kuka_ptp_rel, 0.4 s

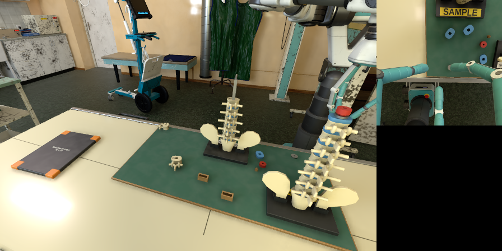R joints 103 38 -103 88 -82 86 -13, 557 -136 993, -1 -2 -100, -48 -88 2, 44, tips 0 -29 199, 25 14 199, -25 14 199. Torso joints 370. Base. Camera 1191 -405 1253, -80 -30 -52, -34 94 -1

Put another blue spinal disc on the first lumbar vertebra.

PTP_REL {A1 -5.90, A2 8.83, A3 -1.95, A4 2.02, A5 -5.06, A6 -5.83, A7 -18.60}
GRIP(44.3)
SET_base({forward 0.0, left -0.3, turn_left 0.00})
